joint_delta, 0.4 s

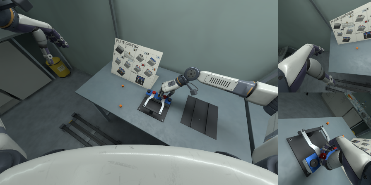R joints 71 56 -89 103 107 -53 -57, 469 -172 93, 0 0 -100, -4 100 0, 17, tips 15 30 124, 24 61 125, 6 62 125, -10 41 63, -21 40 57. L joints 64 60 -18 119 71 -112 37, 472 336 413, 0 0 -100, -100 0 0, 96, tips 15 12 123, 21 -106 124, 4 -106 125, -13 -107 122, -28 -104 102. Torso joints 777. Camera 122 1 628, 58 1 -82, 1 -100 0

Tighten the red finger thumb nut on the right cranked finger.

R501525486546420568656485t502522493i498489496m500489495r500500496l500500497 L500499499500499500500500
